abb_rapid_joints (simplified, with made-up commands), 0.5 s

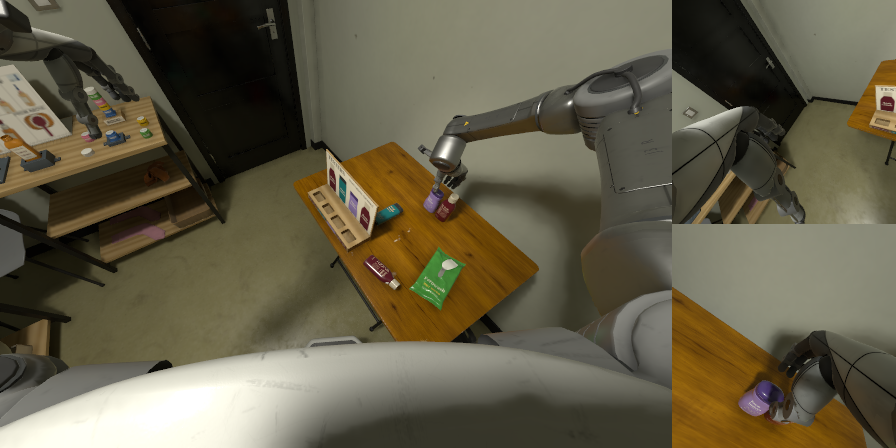R joints 82 54 -119 70 -112 55 -64, 678 -445 142, 0 0 -100, 44 -90 0, 46, tips 13 19 134, 25 82 135, 6 82 135, -11 83 131. L joints 39 74 -6 128 71 -98 48, 565 386 530, 0 0 -100, -100 0 0, 104, tips 9 10 133, 25 -112 135, 6 -113 135, -11 -113 131. Torso joints 824. Base. Camera 126 -5 769, 54 -4 -84, -7 -100 0
T_ROB_R: MoveAbsJ [81.9,54.1,-118.8,70.2,-112.4,55.2,-64.5], v10, fine, tool0;
T_ROB_R: g_MoveTo 46.3;
T_ROB_R: Set_thumb [13.4,19.2,133.9];
T_ROB_R: Set_index [24.9,81.5,135.0];
T_ROB_R: Set_middle [6.1,82.1,135.1];
T_ROB_R: Set_ring [-11.2,82.8,131.4];
T_ROB_L: MoveAbsJ [39.5,73.6,-5.9,127.8,71.3,-98.5,48.4], v10, fine, tool0;
T_ROB_L: g_MoveTo 103.7;
T_ROB_L: Set_thumb [8.8,9.9,133.1];
T_ROB_L: Set_index [24.9,-112.5,134.8];
T_ROB_L: Set_middle [6.5,-112.6,135.3];
T_ROB_L: Set_ring [-11.4,-113.3,131.3];
Set_torso [823.7];
Set_base [0.0,0.0,0.0];

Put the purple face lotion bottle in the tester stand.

T_ROB_R: MoveAbsJ [77.6,51.0,-118.1,65.3,-113.1,52.5,-64.1], v80, fine, tool0;
T_ROB_R: g_MoveTo 46.0;
T_ROB_R: Set_thumb [13.1,19.5,133.7];
T_ROB_R: Set_index [25.2,81.0,135.8];
T_ROB_R: Set_middle [6.0,81.2,135.0];
T_ROB_R: Set_ring [-11.2,83.0,131.4];
Set_base [0.1,0.0,0.0];
